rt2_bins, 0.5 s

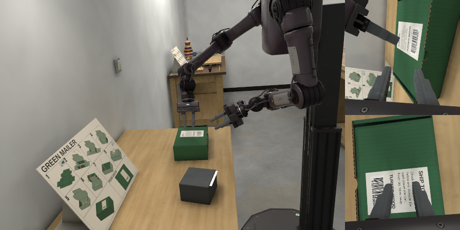R 489 -21 113, -1 42 -91, 100 3 0, 29. L 361 9 136, 91 3 -41, -41 -1 -91, 34. Base. Camera 301 1274 639, 19 -92 -33, -98 -16 -11

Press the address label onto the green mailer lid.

0 108 128 111 128 128 128 188 118 161 138 128 129 128 78 128 128 128
